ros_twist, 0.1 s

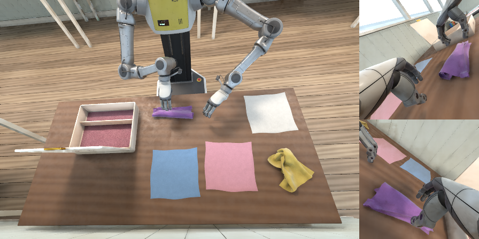R 584 -29 91, 9 -1 -100, 99 -8 9, 52, tips 13 17 134, 25 85 136, 7 85 135, -12 86 131. L 644 199 69, 32 -30 -90, -65 62 -44, 37, tips 14 -24 134, 25 -77 135, 7 -77 135, -11 -78 132. Base. Camera 1143 103 999, -44 -7 -89, 1 100 -9

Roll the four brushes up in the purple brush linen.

right_twist: {linear: {x: 0.022, y: 0.041, z: 0.004}, angular: {x: 0.02, y: 0.20, z: -0.03}}
right_gripper: {position: 0.056}
right_thumb: {thumb_x: 0.000, thumb_y: 0.000, thumb_z: 0.000}
right_index: {index_x: 0.000, index_y: 0.000, index_z: 0.000}
right_middle: {middle_x: 0.000, middle_y: 0.000, middle_z: 0.000}
right_ring: {ring_x: 0.000, ring_y: 0.000, ring_z: 0.000}
left_twist: {linear: {x: 0.063, y: 0.027, z: -0.006}, angular: {x: 0.03, y: 0.04, z: -0.32}}
left_gripper: {position: 0.037}
left_thumb: {thumb_x: 0.000, thumb_y: 0.000, thumb_z: 0.000}
left_index: {index_x: 0.000, index_y: 0.000, index_z: 0.000}
left_middle: {middle_x: 0.000, middle_y: 0.000, middle_z: 0.000}
left_ring: {ring_x: 0.000, ring_y: 0.000, ring_z: 0.000}
cmd_vel: {linear: {x: 0.000, y: 0.000}, angular: {z: 0.00}}
